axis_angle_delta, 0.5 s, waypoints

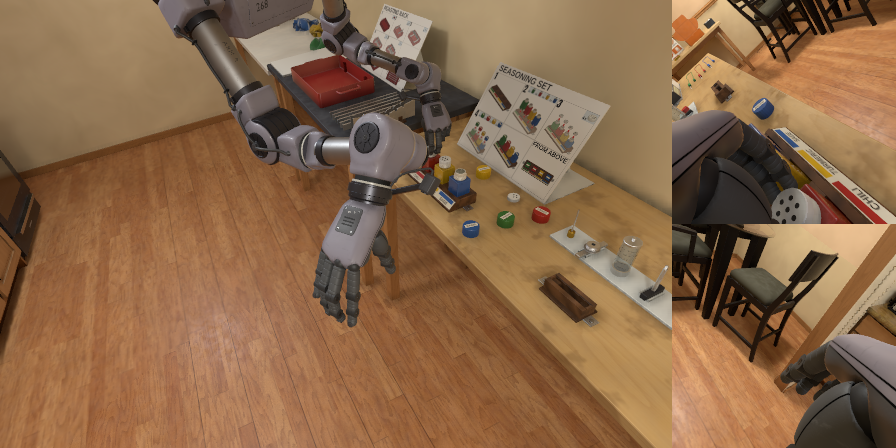R 576 -419 323, 13 -4 -99, -2 -100 3, 96, tips 15 -12 123, 26 105 124, 5 106 125, -16 106 122, -40 102 103. L 305 313 108, 1 0 -100, -70 71 0, 27, tips 16 -24 124, 22 -67 125, 5 -66 124, -12 -42 56, -28 -40 51. Base. Camera 833 -737 809, -53 55 -64, 79 60 -13

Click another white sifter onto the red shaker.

right position: 0.0 -0.1 0.0
left position: -0.1 0.0 0.1; rotation: 0.95 0.26 0.14 0.6; gripper: 2.9; thumb: 0.0 0.1 0.0; index: 0.0 -0.1 0.0; middle: 0.0 -0.1 0.0; ring: 0.0 0.1 0.1; little: 0.0 0.0 0.1
base: 0.1 0.0 0.0
